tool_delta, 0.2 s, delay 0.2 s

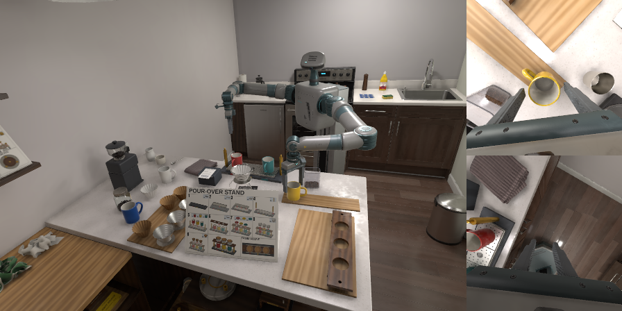R -86 723 1867, 0 100 0, 9 0 100, 44. L 253 840 1240, 0 100 1, -86 1 -51, 103. Base. Camera 923, -4 45 89, 100 10 0

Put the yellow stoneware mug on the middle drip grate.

R500500500500500500500 L500500502500500500500 B500500500
